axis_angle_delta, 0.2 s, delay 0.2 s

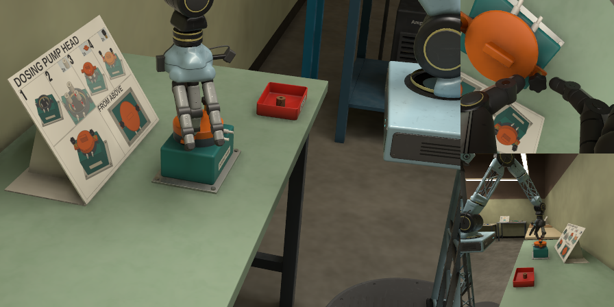R 585 187 150, 0 0 -100, -49 87 1, 36, tips 0 -31 175, 30 125 157, 0 29 178, -30 125 157. Camera 248 1566 856, 15 -86 -48, -98 -19 3

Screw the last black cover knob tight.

position: 0.0 0.0 0.0; rotation: 0.00 0.00 1.00 44.6; gripper: 2.9; thumb: 0.0 0.4 0.0; index: 0.0 0.0 0.1; middle: 0.0 -0.4 0.0; ring: 0.0 0.0 0.0
